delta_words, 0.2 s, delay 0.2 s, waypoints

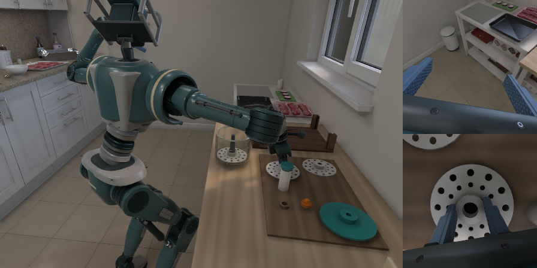R 337 548 864, 29 96 2, 5 0 -100, 40. L -333 147 1420, 59 47 66, 57 33 -75, 110. Base. Camera 590, 0 43 90, 100 -1 0

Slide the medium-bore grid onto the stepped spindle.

R up 60 away 60 ccw 9 close 39 L right 0 B500500500
